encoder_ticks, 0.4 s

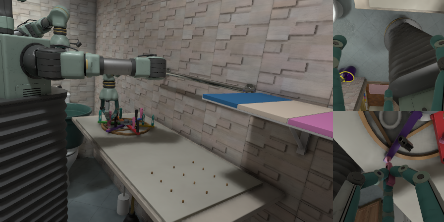R joints 94 50 -101 132 -126 102 -35, 368 -218 942, 0 -4 -100, -7 -100 4, 7, tips 0 -7 145, 11 5 146, -13 7 146. L joints 107 20 -68 120 -110 132 -31, 326 54 1166, 0 0 -100, 0 -100 0, 142, tips 0 82 147, 71 -41 147, -71 -41 147. Torso joints 383. Base. Camera -534 -868 1279, 91 35 -25, 38 -92 10
3113,2617,904,3554,616,3212,1644,7,0,-7,145,11,5,146,-13,7,146,3265,2277,1273,3419,800,3548,1695,142,0,82,147,71,-41,147,-71,-41,147,383,0,0,2048

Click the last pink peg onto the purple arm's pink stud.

3109,2617,904,3553,614,3209,1646,5,0,8,136,-13,-5,130,11,-4,131,3265,2277,1273,3419,800,3548,1695,142,0,82,147,71,-41,147,-71,-41,147,383,0,0,2048
